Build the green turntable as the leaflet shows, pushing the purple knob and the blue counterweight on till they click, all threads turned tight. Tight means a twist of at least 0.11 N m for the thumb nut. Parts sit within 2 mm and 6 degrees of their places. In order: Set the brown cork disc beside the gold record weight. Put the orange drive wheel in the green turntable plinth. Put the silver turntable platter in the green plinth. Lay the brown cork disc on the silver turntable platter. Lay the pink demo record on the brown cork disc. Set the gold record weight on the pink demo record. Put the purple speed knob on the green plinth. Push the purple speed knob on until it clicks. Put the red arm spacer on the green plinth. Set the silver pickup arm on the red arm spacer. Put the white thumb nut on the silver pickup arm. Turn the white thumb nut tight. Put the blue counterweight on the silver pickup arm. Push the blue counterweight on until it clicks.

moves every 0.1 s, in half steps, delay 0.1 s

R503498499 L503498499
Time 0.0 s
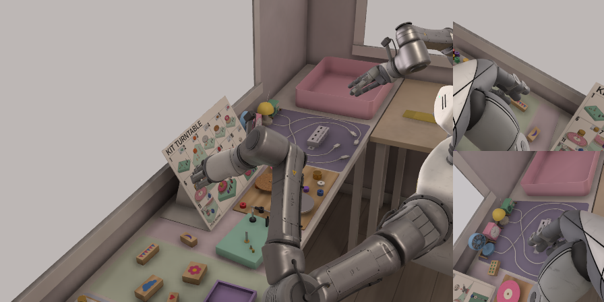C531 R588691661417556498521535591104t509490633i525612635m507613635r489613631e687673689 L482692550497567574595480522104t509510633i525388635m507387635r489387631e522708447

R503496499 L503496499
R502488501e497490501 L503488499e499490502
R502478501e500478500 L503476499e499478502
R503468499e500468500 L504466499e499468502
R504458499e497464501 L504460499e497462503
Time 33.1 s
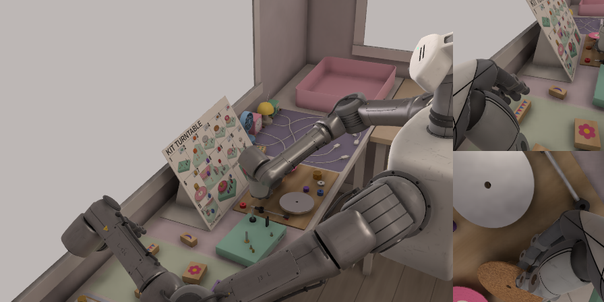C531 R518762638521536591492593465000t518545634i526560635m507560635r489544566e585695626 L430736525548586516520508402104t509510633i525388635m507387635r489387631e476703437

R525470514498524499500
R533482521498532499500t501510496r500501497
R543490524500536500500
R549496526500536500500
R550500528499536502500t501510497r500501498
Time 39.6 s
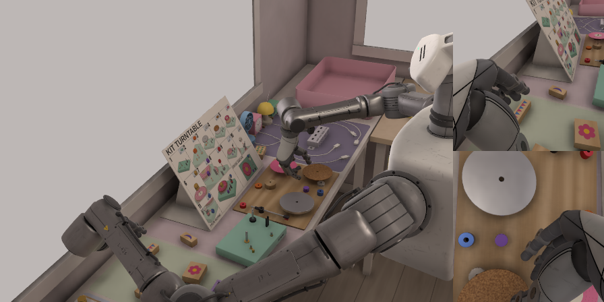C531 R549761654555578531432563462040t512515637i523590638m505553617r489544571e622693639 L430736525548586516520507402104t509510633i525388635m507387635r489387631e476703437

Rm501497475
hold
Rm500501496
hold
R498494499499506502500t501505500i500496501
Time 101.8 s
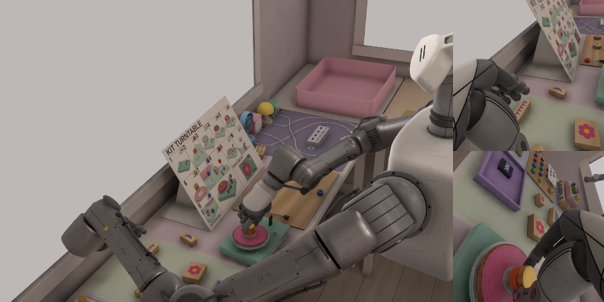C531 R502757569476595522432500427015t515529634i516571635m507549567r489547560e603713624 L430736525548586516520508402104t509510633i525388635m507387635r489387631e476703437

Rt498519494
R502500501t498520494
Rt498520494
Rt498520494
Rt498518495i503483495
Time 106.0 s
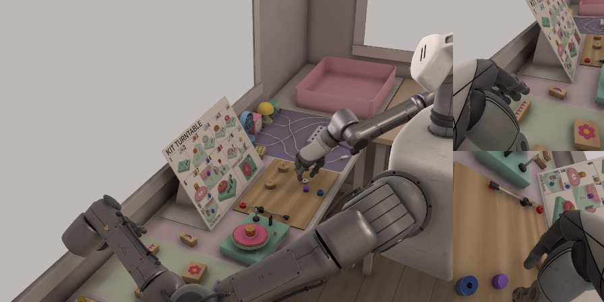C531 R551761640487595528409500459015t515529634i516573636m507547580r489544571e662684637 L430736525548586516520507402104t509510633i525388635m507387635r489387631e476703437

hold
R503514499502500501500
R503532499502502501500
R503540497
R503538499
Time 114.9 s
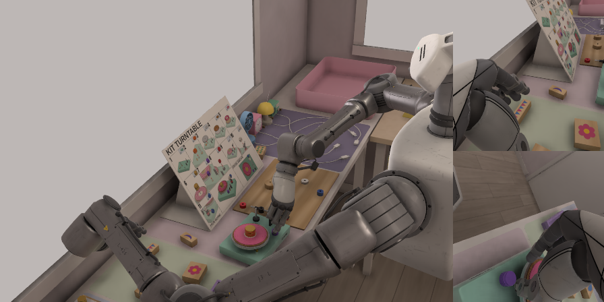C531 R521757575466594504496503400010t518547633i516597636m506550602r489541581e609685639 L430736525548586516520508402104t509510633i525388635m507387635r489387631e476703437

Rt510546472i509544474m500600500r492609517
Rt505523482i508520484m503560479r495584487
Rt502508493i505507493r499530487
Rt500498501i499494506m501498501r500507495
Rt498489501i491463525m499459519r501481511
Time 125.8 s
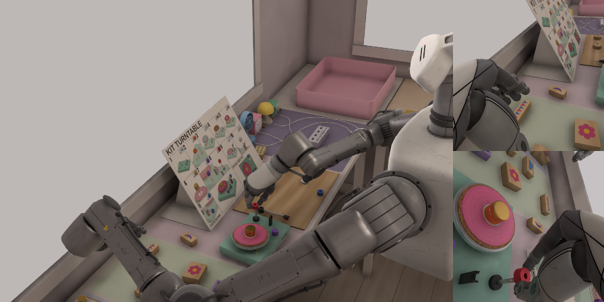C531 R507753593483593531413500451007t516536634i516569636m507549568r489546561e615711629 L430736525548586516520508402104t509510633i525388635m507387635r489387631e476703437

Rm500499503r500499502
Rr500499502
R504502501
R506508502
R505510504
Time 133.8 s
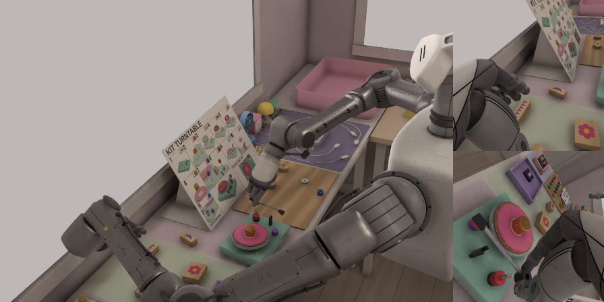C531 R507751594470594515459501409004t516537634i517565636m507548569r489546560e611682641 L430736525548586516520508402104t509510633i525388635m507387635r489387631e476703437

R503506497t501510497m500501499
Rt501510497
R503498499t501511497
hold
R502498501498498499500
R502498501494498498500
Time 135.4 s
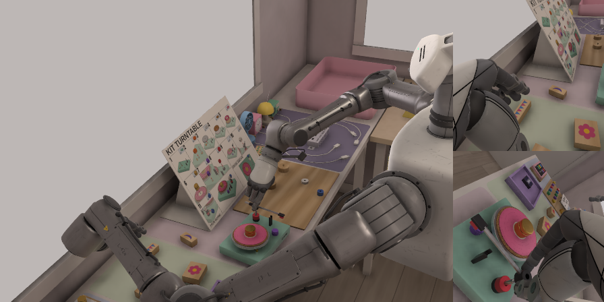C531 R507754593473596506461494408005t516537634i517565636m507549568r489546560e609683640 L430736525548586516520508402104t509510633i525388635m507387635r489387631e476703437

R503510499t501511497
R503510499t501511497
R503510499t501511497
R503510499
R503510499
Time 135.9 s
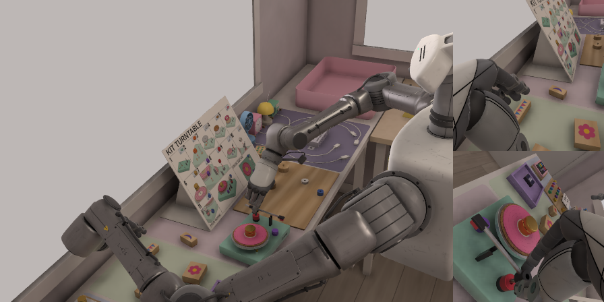C531 R507757594473596505461494408005t516536634i517565636m507549568r489546560e608685639 L430736525548586516520508402104t509510633i525388635m507387635r489387631e476703437

R503510499
R503510499
R503510499
R503506499
hold
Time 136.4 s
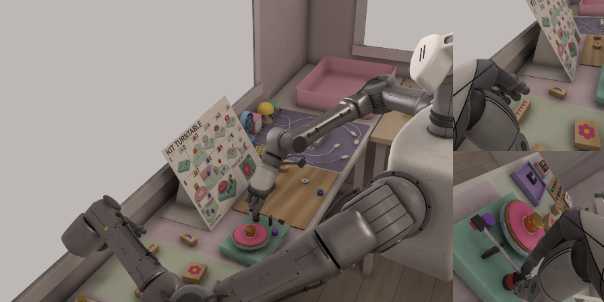C531 R507760594473596505461494408005t516536634i517565636m507549568r489546560e608686639 L430736525548586516520508402104t509510633i525388635m507387635r489387631e476703437

Rt502512496i501489496
Rt502515495i502486495
Rt502516495i502485495
Rt501508498i501493498
Rt500499500i500500501
Ri500501500
Rt500499500
Ri500501499
Rt500499500i500502500
Rt499495500i499506500m500500501r500500501
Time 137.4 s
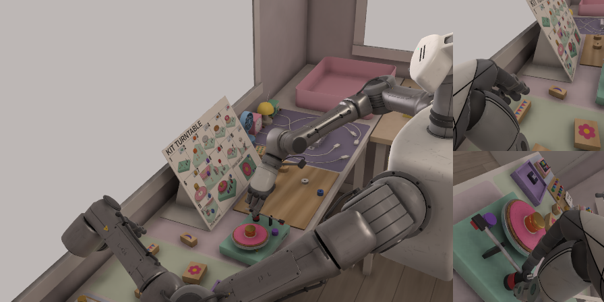C531 R507761593473596505461494408008t516534634i517567636m507549568r489546560e608687639 L430736525548586516520508402104t509510633i525388635m507387635r489387631e476703437

Rt499494500m500498504r500498505
Rt500497500i500503500m500498508r500499506
Rm500499504r500499506
R502488501m500498505r500499506
R502472501i500499500m500499504
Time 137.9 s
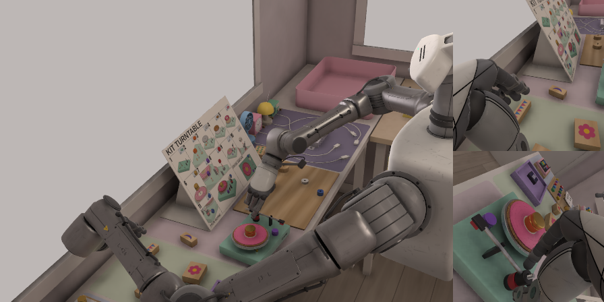C531 R507760593473596505461494408014t515530634i517572636m507547574r489544567e608687639 L430736525548586516520508402104t509510633i525388635m507387635r489387631e476703437

R503472499
R503486499m500500502r500500501
R502496501i500499499m500501502
hold
hold
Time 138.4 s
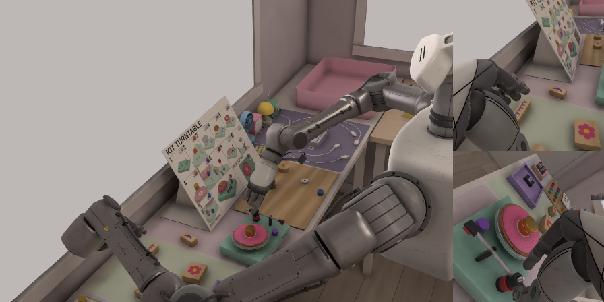C531 R507756594473596505461494408013t515530634i517571635m507546579r489544571e609684640 L430736525548586516520508402104t509510633i525388635m507387635r489387631e476703437

R503498499t500499500i499503501
Rt498490502i498514503m499500501
Rt496475502i499528502
Rt494466499i500533498
Rt495471497i501525496
hold
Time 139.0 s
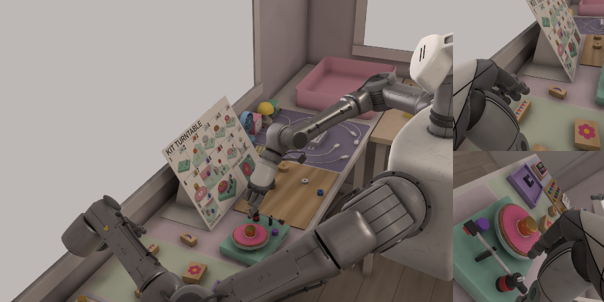C531 R507756593473596505461494408051t511506637i515600638m506547580r489544571e609684640 L430736525548586516520508402104t509510633i525388635m507387635r489387631e476703437

hold
hold
R504498501t500501500i500499500
R508490509499504497500t501506501i500496501
R514484517499508496500t501510501i500493501
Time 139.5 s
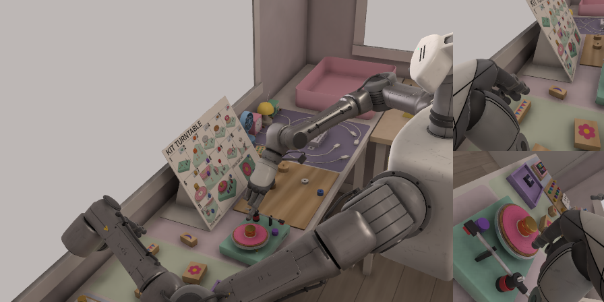C531 R507756594473596505461494408072t509490633i516611635m506547580r489544571e609684640 L430736525548586516520508402104t509510633i525388635m507387635r489387631e476703437

R525484529499512496500t502511501i500491501
R533490542498516493500t502511500i500490500
R537494549498520493500t502510497i500490499e534478511
R540498554498520493500t502510494i500490496
R540500554498518493500t502509491i500490492
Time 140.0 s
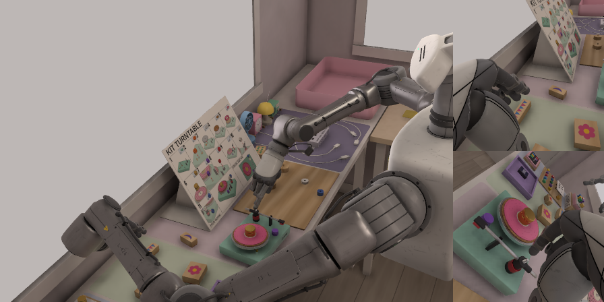C531 R514754603479597507449495414048t512507633i516597635m506547580r489544571e616680642 L430736525548586516520508402104t509510633i525388635m507387635r489387631e476703437

R540502554496518492500t502509491i500491490
R540504554496518492500t502510494i500491492
R542506555498518493500t502509497i501491496
R542506555497516495500i500496499
R540506554497516495500i501496500
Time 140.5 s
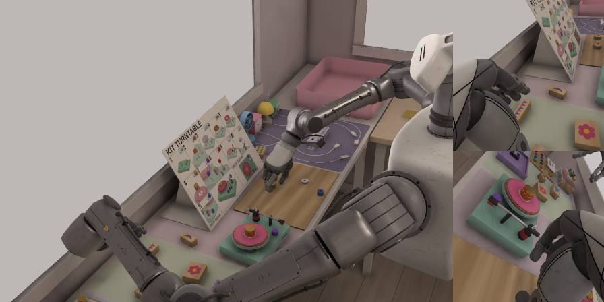C531 R525755618487599507435497424024t515523622i517580624m506547580r489544571e628676644 L430736525548586516520508402104t509510633i525388635m507387635r489387631e476703437

R540508554496516492500t498493504
R540508554496516492500t499498502i501492498m500500498r500500498
R540510554497516495500t500497499i500499500m500501500r500500501e521492500
R540510554497516495500t501501497r500500501e521488500
R540512554495518494500t500501498
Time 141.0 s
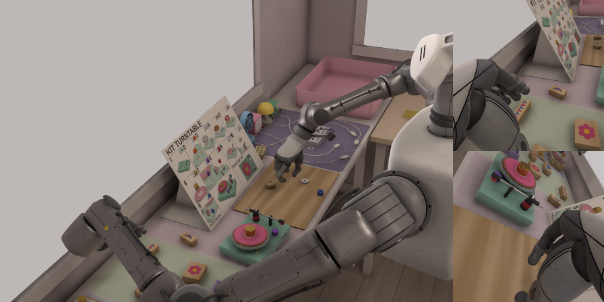C531 R536757633493600505424498435022t515521624i518573623m506547579r489544570e637673644 L430736525548586516520507402104t509510633i525388635m507387635r489387631e476703437

R540514552495516494500t501505500m500500501
R540514552495516494500t500505500i500495499m500499500r500500499
R536516551495516494500t501510498i502489497m500500497r500500497
R533518544497514495500t500501500i500501500m501500500r500499500
R527514535499510497500m500500501r500500501
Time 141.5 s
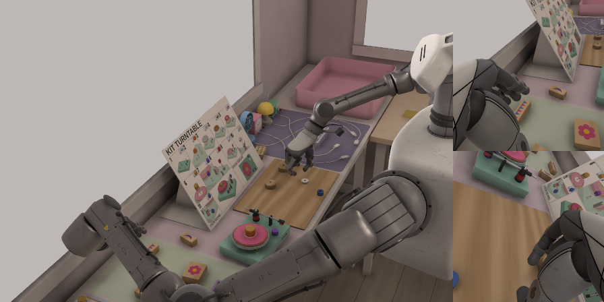C531 R546762648498600501415499448015t516527622i518571623m506547579r489544570e644673643 L430736525548586516520507402104t509510633i525388635m507387635r489387631e476703437

R521512525499506497500m500500502
R514510517
R506504506
hold
hold
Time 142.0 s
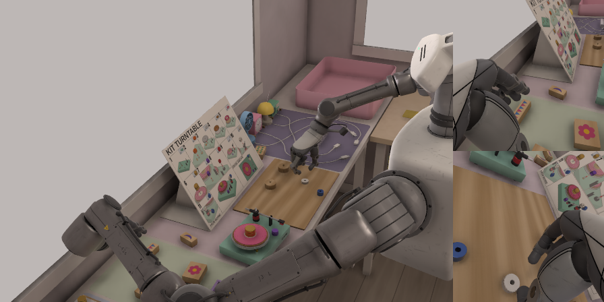C531 R551765654500600500412500453019t516526622i517575623m507547580r489544571e645674643 L430736525548586516520507402104t509510633i525388635m507387635r489387631e476703437

hold
hold
hold
R499498497
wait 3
R503524499500502500500
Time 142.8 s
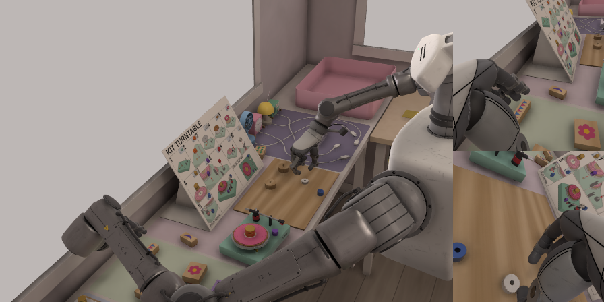C531 R551765654500600500412500453019t516526622i517575623m507547580r489544571e645674643 L430736525548586516520507402104t509510633i525388635m507387635r489387631e476703437

R505548497501504503500e486528498
R505552497
R503538499
R501518498500500500500
R503504499
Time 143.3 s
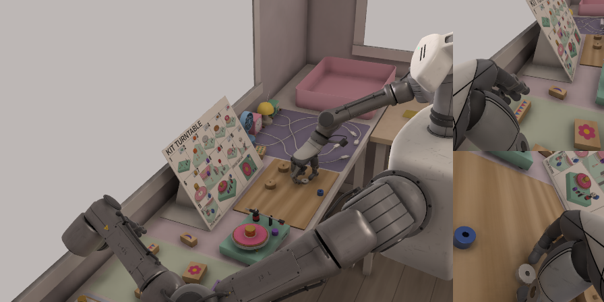C531 R551776654499600500411499454019t516526622i517575623m507547580r489544571e643680642 L430736526548586516520507402104t509510633i525388635m507387635r489387631e476703437

hold
Rt500502500i500499500
Rt501505500i500496500
hold
Rt501505500
Rt501505500i501496500
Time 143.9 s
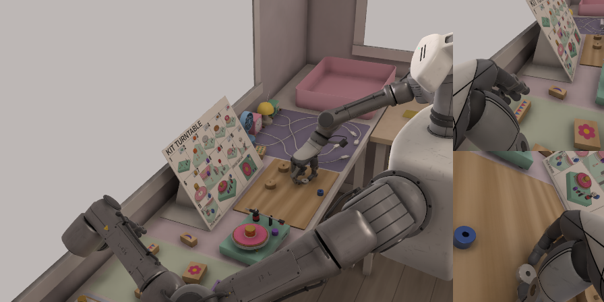C531 R551776654499600500411499454014t516530622i517574623m507547580r489544571e643680642 L430736525548586516520507402104t509510633i525388635m507387635r489387631e476703437

Rt501505500i501496500
Rt501505500i501495500
Rt500501500i500499500
Rt500503499i500496499m500500499r500500499
Rt500506497i501493497m500500496r500500497
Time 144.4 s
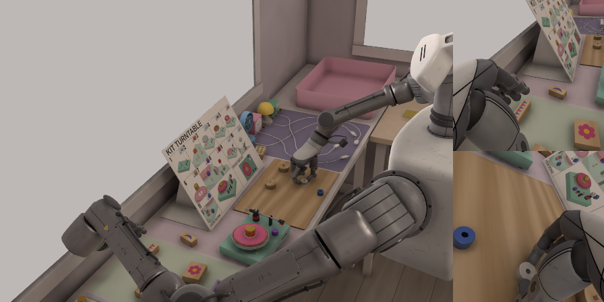C531 R551775654499600500411499454009t517534623i518573624m507547580r489544571e643680642 L430736525548586516520508402104t509510633i525388635m507387635r489387631e476703437

R503500499t500507497i501492497
R503488499t500507498i501492498m500500497r500500497
R501476496500498500500t500505499i501493499m500500497r500500497
R498472493500490500500t500503500i501496500m500500497r500500497
R493476487500480500500t500502500i501497499m500500497r500500497
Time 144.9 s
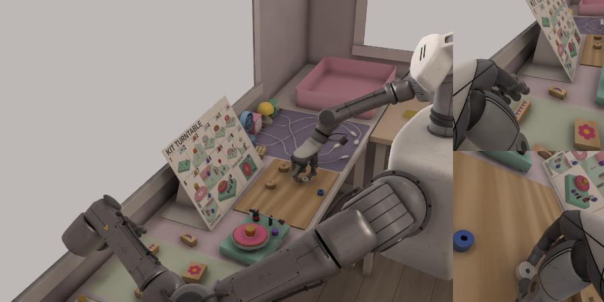C531 R551773654499600500412499453008t517535622i518571624m507547575r489544567e644679642 L430736526548586516520507402104t509510633i525388635m507387635r489387631e476703437

R486480483500470500500t500503499m500501497r500501498
R486482479500466500500t500503499
R484482476500464500500t500503499i500497499
R483484474501464498500e458506502
R483486474501464498500t500503499m500500501e456504501
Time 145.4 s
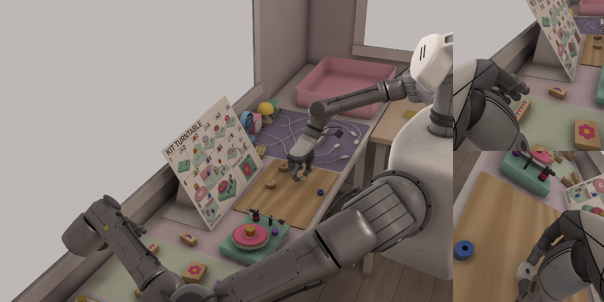C531 R547768649499600500429499429009t517535622i518571624m507548571r489545564e639680643 L430736525548586516520507402104t509510633i525388635m507387635r489387631e476703437

R481486473500464500500e449508501
R481486473500464500500
R482486471500464500500
R482486471500464500500
R482488471501464498500
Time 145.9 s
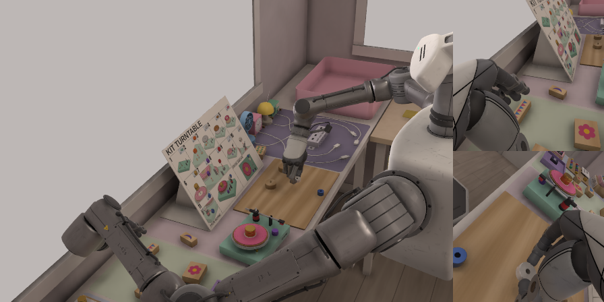C531 R542765642499600500458500409009t517534622i518571624m507548572r489545564e628681643 L430736525548586516520507402104t509510633i525388635m507387635r489387631e476703437

R478488470501464498500
R480488471500464500500
R480488471500464500500
R480490469500464500500
R478490468500464500500e443500489
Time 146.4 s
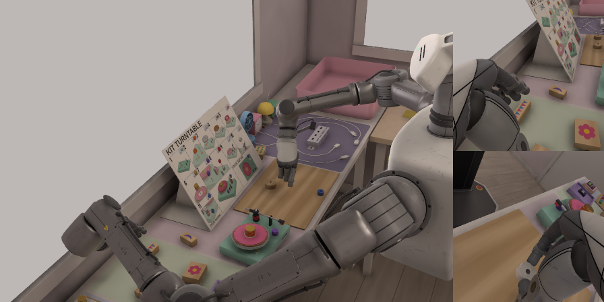C531 R536762634499600500491500400009t517534622i518571623m507548572r489545564e616683641 L430736525548586516520507402104t509510633i525388635m507387635r489387631e476703437

R478490468501464498500
R478490468501464498500
R480490469500466500500
R480490471500466500500
R480490469500464500500
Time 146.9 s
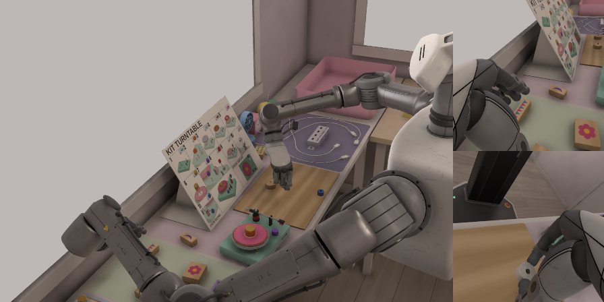C531 R530760626500600500525500403009t517534622i518571623m507548572r489545564e603683638 L430736525548586516520507402104t509510633i525388635m507387635r489387631e476703437

R478490468500464500500
R480492469500464500500
R480492469500464500500
R478490468503464499500e445494475
R478492468503464499500e448492473
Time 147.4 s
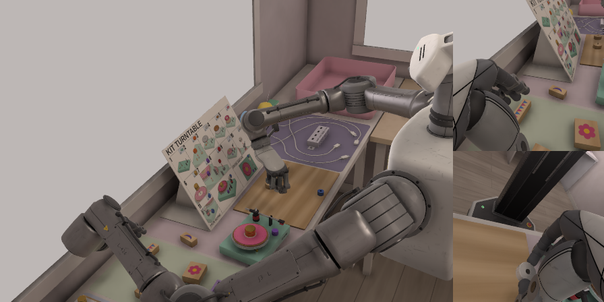C531 R524758617500600500556500417009t517534622i518571623m507548572r489545564e591683634 L430736525548586516520507402104t509510633i525388635m507387635r489387631e476703437

R478492468500464500500
R480492469500464500500
R480492469500464500500
R478492468500464500500
R478494468500464500500e449486468
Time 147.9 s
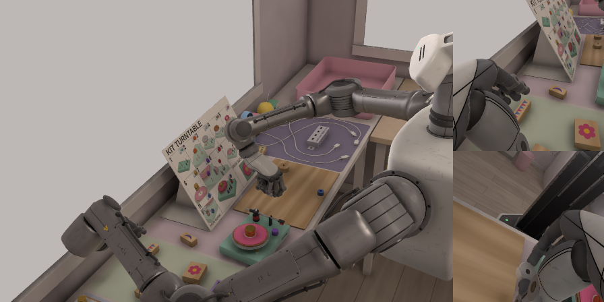C531 R517756609500600500581500441009t517534622i518571623m507548572r489545564e578682627 L430736525548586516520507402104t509510633i525388635m507387635r489387631e476703437

R480496469502464501500e449472469
R480494469502464501500e449470468
R480494469500464500500e451474464
R480494471500466500500e457484464
R480496471500466500500e461494463
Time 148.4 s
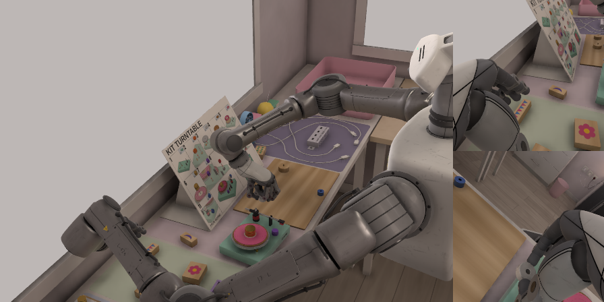C531 R511755600500600500596500472009t517534622i518571623m507548572r489545564e566676619 L430736525548586516520508402104t509510633i525388635m507387635r489387631e476703437

R484500472500468500500e461492463
R485500474500474500500e468488467
R488502479499482502500e475492473
R493500487e483498482
R499498496502498501500
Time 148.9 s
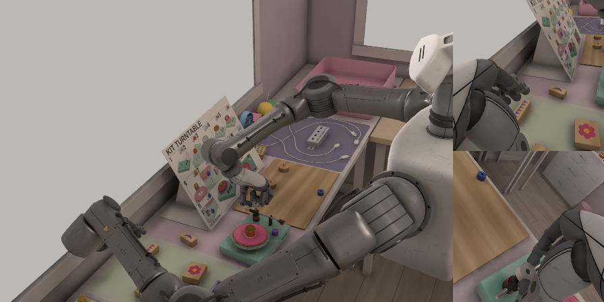C531 R506756594500600500600500496009t517534622i518571623m507548572r489545564e557672612 L430736525548586516520508402104t509510633i525388635m507387635r489387631e476703437

hold
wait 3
R504498501
R506500502
hold
R504498501
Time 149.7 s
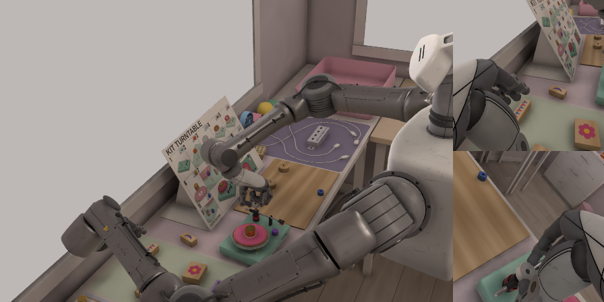C531 R506756593500600501600500496009t517534622i518571623m507548572r489545564e557672611 L430736525548586516520508402104t509510633i525388635m507387635r489387631e476703437

hold
hold
R503500499498500499500
R503504497
R504508495501500498500
R503510497501500498500
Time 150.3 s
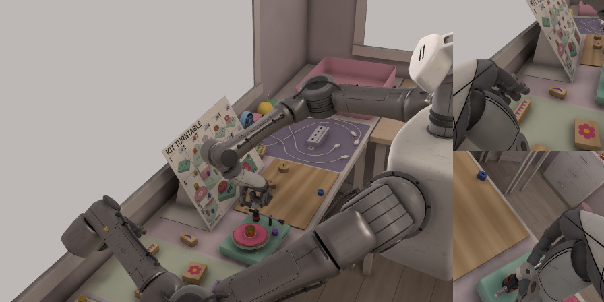C531 R506756593500600500600500496009t517534622i518571623m507548572r489545564e557673611 L430736525548586516520508402104t509510633i525388635m507387635r489387631e476703437

R504510499
R504508501
R504504501
hold
hold
